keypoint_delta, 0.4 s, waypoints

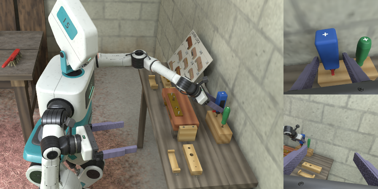R 3 763 803, 93 7 35, 36 -6 -93, 128. L 479 979 1300, 81 57 14, 17 0 -99, 65. Base. Camera 1944, 4 58 81, 100 -7 0

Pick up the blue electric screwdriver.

L511506502500499499501499500 B500500500
